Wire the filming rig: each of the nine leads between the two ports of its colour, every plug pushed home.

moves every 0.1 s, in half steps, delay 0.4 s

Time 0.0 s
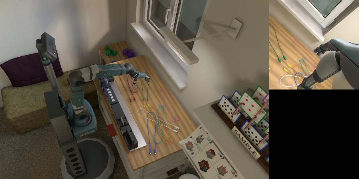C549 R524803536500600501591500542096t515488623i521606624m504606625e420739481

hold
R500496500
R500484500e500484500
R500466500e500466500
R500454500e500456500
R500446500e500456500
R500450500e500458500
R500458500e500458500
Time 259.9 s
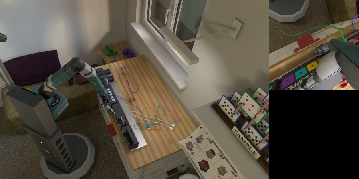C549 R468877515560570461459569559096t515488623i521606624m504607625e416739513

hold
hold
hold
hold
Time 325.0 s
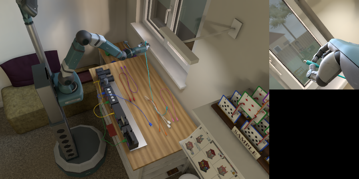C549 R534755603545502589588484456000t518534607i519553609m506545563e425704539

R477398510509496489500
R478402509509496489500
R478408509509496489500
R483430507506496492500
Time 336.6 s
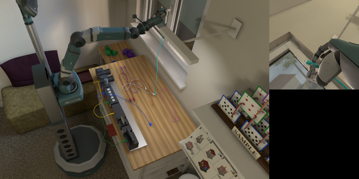C549 R555670568557467575567465434001t518533608i522553609m506545563e421700528

R514576437498510510500
R506580434498510510500
R501584435499510508500t500503498
R501586435499510508500t500504497i500492494
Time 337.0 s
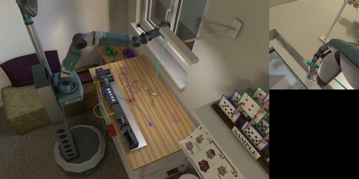C549 R562684555565472571563469429001t518533608i520553608m506545563e424702526

R501586435499510508500t501505497i501491493
R500586433499512511500i501490493
R500586433499512511500
R500586436501510510500t500506497
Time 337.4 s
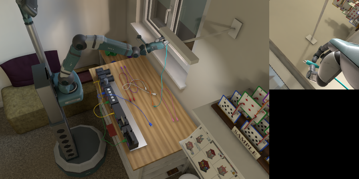C549 R564702542572477565560473425001t518533607i520553608m506545563e425702523

R492586440501510510500
R481588445499510511500
R465588451499508514500i502489492
R456590456502508517500
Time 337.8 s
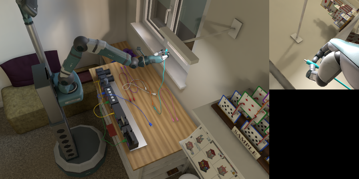C549 R564719529578482560556476421001t519533607i519553608m506545563e427703520

R450590459502508517500t500507496i502488491
R447588461502508517500t500509495i502487490
R444588469502506517500
R439584479500506518500
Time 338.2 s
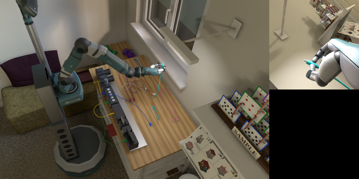C549 R559741516584490554552482416001t518533607i520553608m506545563e429704517

R434580497500502521500t501508495i503487491
R427574514500500521500
R422570523499498523500
R420568530499496523500
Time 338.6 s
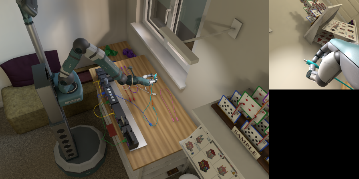C549 R547760508587501549549489413000t518533607i519553608m506545563e427703515

R423564533499494523500
R430558530499494520500
R448544522499496517500
R466530516499496511500
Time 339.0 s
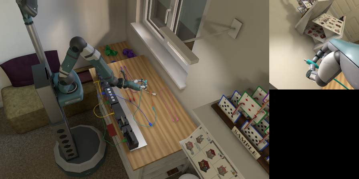C549 R531777511586515549550497414000t519534607i519553608m506545563e423701515

R484514509500498506500
R495504504
R500500503
hold
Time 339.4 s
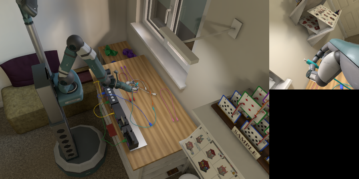C549 R517789516581526552553503415000t519534607i519553608m506545563e418699517

hold
hold
hold
hold
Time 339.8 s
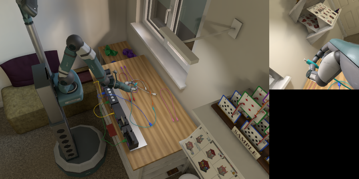C549 R516790517581527552553504416000t519534607i519553608m506545563e418699517

hold
B495500500
B482500500
B467500500
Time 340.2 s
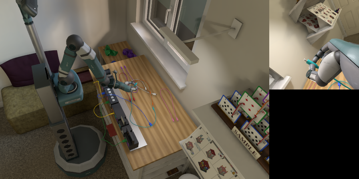C549 R516790517581527552553504416000t519534607i519553608m506545563e418699517

B454500500
B446500500
B443500500
B445500501
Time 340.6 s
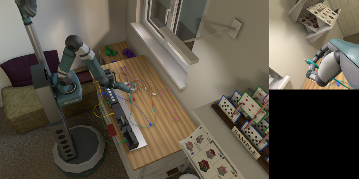C549 R512790515581528552553504416000t519534607i519553608m506545563e415699516

B453500501
B464500500
B478500500
Rt499508496
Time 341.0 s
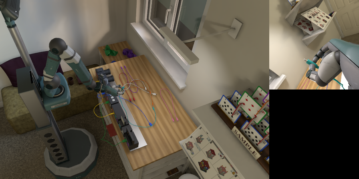C549 R493790507581527552553504416000t519534607i519553608m506545563e395699507

hold
hold
hold
hold
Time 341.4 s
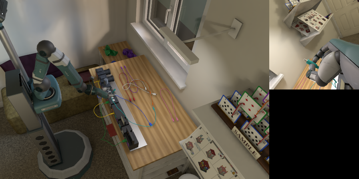C549 R477790500581527552554504416000t519534607i519553608m506545563e380699500

hold
hold
hold
hold
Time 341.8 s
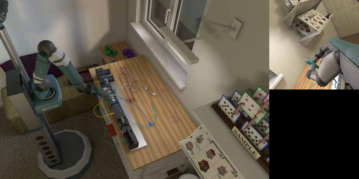C549 R478790500581527552554504416000t518534607i519553608m506545563e380699501

hold
hold
hold
hold
